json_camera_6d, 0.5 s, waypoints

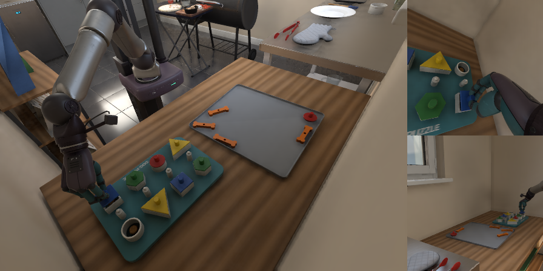R -277 155 541, 7 69 72, 25 69 -68, 7, tips 15 35 124, 24 59 125, 7 55 124, -10 43 56, -22 42 51. Base. Camera 564, -7 -69 -72
{"arm": {"position": [-0.277, 0.155, 0.541], "rotation": [0.966, -0.229, 0.120, 0.248, 0.690, -0.680], "gripper": 0.007, "thumb": [0.015, 0.035, 0.124], "index": [0.024, 0.059, 0.125], "middle": [0.007, 0.055, 0.124], "ring": [-0.010, 0.043, 0.056], "little": [-0.022, 0.042, 0.051]}, "base": [0.000, 0.000, 0.000]}

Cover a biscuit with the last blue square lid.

{"arm": {"position": [-0.277, 0.165, 0.551], "rotation": [0.966, -0.229, 0.120, 0.248, 0.690, -0.680], "gripper": 0.000, "thumb": [0.018, 0.045, 0.121], "index": [0.022, 0.049, 0.123], "middle": [0.007, 0.054, 0.124], "ring": [-0.011, 0.044, 0.056], "little": [-0.021, 0.042, 0.051]}, "base": [0.000, 0.000, 0.000]}
